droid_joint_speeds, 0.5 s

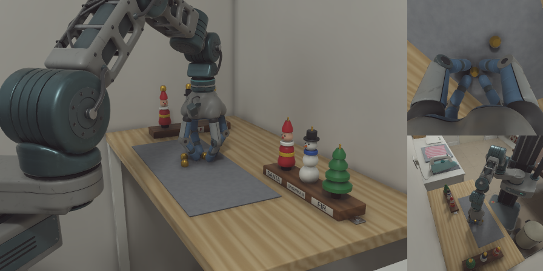R joints 69 -70 44 78 0 58 -56, 589 -151 21, 0 0 -100, 55 83 0, 29, tips 0 -24 157, 24 0 157, 0 24 157, -24 0 157. Torso joints 508. Camera -289 -586 370, 85 43 -30, 44 -90 -2

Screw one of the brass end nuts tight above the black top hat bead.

[0.00, 0.00, 0.00, 0.00, 0.00, 0.00, 0.00, 0.92, 0.000, 0.010, 0.000, -0.010, 0.000, 0.000, 0.000, -0.007, 0.000, 0.008, 0.000, 0.000, 0.000]
